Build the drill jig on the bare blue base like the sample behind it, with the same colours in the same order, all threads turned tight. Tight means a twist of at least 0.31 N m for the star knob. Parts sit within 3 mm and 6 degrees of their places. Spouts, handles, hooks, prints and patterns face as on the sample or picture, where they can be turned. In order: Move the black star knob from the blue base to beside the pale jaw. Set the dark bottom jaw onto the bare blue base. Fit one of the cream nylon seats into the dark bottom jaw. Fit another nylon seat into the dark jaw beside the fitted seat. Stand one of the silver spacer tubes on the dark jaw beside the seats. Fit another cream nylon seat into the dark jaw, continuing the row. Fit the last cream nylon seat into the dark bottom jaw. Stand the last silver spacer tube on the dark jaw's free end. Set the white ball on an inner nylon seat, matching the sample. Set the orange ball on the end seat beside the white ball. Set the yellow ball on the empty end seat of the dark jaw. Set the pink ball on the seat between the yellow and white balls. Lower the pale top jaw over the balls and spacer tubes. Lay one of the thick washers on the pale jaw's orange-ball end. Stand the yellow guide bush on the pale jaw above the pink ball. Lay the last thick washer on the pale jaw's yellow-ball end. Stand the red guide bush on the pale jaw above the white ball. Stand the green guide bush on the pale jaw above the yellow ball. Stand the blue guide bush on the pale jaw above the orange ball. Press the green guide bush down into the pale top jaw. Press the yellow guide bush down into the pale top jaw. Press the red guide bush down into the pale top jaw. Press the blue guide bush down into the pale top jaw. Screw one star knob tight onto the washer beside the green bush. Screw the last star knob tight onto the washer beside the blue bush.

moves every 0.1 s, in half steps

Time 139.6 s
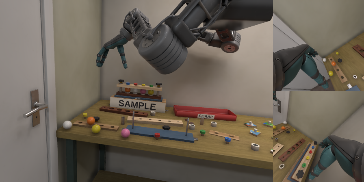C513 R531508561499600501401499517096t515488623i521606624m504606625r487607622e642482543 L473519464500600500599500483096t515512623i521394624m504394625r487393622e517500375

hold
R495496496500496503500
R487488492497492507500
R475484481498484511500
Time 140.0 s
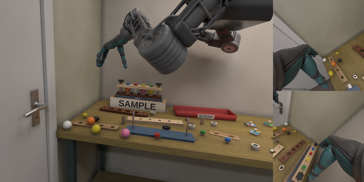C513 R530508560497600500401497514096t515488623i521606624m504606625r487607622e641482543 L473519464500600500599500483096t515512623i521394624m504394625r487393622e517500375

R465484468497478517500
R458488454497474520500
R456492448496472522500
R458496444495472523500
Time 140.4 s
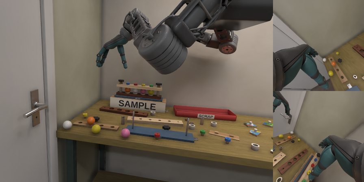C513 R520505550483599496402483495096t515488623i521606624m504606625r487607622e639484545 L473519464500600500599500483096t515512623i521394624m504394625r487393622e517500375

R462500443495472523500
R468500441495472523500
R470500440496470522500
R475502437496470522500
